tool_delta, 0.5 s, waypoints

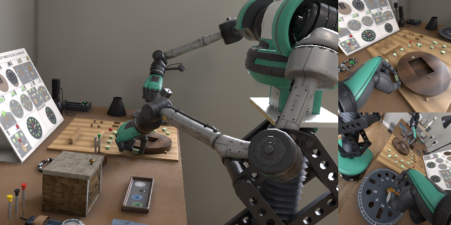R -24 375 1476, -1 100 -1, -14 -1 -99, 12, tips 18 28 106, 17 66 108, 6 44 74, -10 40 66, -22 39 59. L -65 400 1040, 18 88 44, 93 0 -38, 10, tips 15 -28 124, 15 -63 126, 6 -44 74, -10 -40 66, -21 -39 60. Base. Camera 1206, 2 26 97, 100 -10 0

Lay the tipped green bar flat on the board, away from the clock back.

R500500500500501499499t500500500i500500500m500500500r500500500l501500499 L513477462494476517490t501486497i502515495m500500495r500500495l501499495 B500500501
